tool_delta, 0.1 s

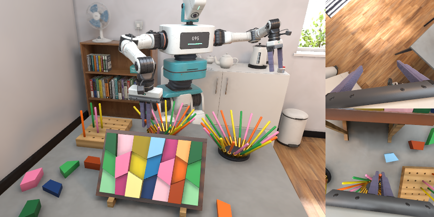R -63 438 860, 0 100 10, -96 -2 27, 9. L 708 307 1387, 18 97 -19, -72 0 -70, 128. Base. Camera 598, 1 39 92, 100 -1 0

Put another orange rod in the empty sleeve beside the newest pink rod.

R491501513500500500491 L500500500 B500500500
